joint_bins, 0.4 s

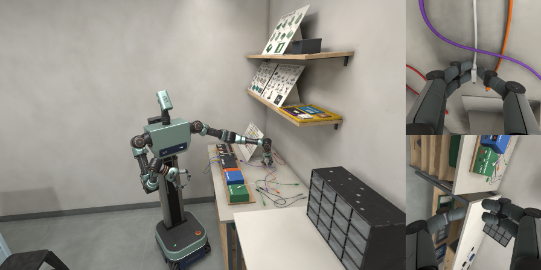R joints 20 0 128 49 -110 -47, 481 -71 1062, 33 71 -62, 0 66 75, 23, tips 0 -21 129, 12 20 131, -12 20 131. L joints 22 59 44 39 -85 20, 359 773 840, -14 20 -97, -55 -83 -9, 7, tips 0 14 146, 12 -10 148, -12 -11 146. Torso joints 701. Base. Camera 1527 -531 1800, -81 46 -35, 52 85 -8

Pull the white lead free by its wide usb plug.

128 128 128 128 128 128 48 128 128 128 128 128 128 128 128 128 127 128 129 128 128 128 0 128 113 121 128 137 123 128 140 123 128 128 128 128
